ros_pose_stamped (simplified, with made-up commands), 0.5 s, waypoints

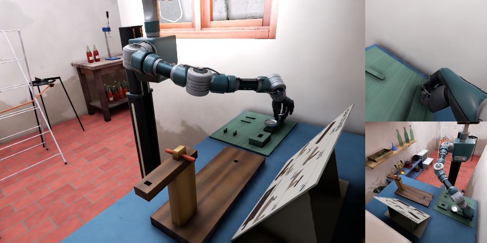R 656 137 52, 2 5 -100, 22 97 5, 12, tips 15 31 124, 22 57 126, 4 59 125, -12 52 122, -28 85 109. Camera 813 -946 525, -50 76 -42, 85 52 -7
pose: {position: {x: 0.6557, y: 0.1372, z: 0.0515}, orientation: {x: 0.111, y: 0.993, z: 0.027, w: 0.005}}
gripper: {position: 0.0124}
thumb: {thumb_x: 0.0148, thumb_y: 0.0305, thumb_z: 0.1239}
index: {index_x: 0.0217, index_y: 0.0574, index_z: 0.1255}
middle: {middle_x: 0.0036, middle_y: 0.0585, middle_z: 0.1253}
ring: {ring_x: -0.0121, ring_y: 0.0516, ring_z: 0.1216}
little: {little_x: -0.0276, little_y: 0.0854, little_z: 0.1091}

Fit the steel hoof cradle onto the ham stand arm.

pose: {position: {x: 0.6550, y: 0.1370, z: 0.0689}, orientation: {x: 0.111, y: 0.993, z: 0.027, w: 0.005}}
gripper: {position: 0.0008}
thumb: {thumb_x: 0.0166, thumb_y: 0.0502, thumb_z: 0.1172}
index: {index_x: 0.0199, index_y: 0.0456, index_z: 0.1208}
middle: {middle_x: 0.0043, middle_y: 0.0515, middle_z: 0.1223}
ring: {ring_x: -0.0122, ring_y: 0.0521, ring_z: 0.1216}
little: {little_x: -0.0276, little_y: 0.0834, little_z: 0.1091}
